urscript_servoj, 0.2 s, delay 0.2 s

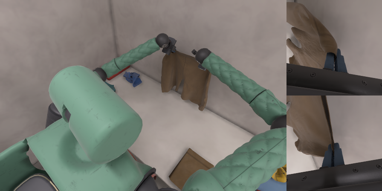R joints 92 25 -88 94 45 -75 -17, 961 21 502, 75 2 -67, 67 2 75, 3. L joints 59 41 -41 101 39 -79 126, 965 290 502, 76 -4 -65, 65 -3 76, 4. Torso joints 862. Base. Camera 19 -218 1124, 52 45 -73, 65 -76 0
servoj([1.5986, 0.4370, -1.5344, 1.6423, 0.7938, -1.3099, -0.3023]) # right
rq_move(248) # right
servoj([1.0324, 0.7203, -0.7235, 1.7552, 0.6806, -1.3760, 2.2057]) # left
rq_move(246) # left
set_torso([0.862])
set_base([0.000, 0.000, 0.0000])

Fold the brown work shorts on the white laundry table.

servoj([1.5299, 0.4496, -1.5732, 1.7081, 0.7516, -1.3458, -0.2094]) # right
rq_move(255) # right
servoj([0.9357, 0.7527, -0.7454, 1.8189, 0.6505, -1.3997, 2.2831]) # left
rq_move(250) # left
set_base([0.000, 0.000, -0.0007])
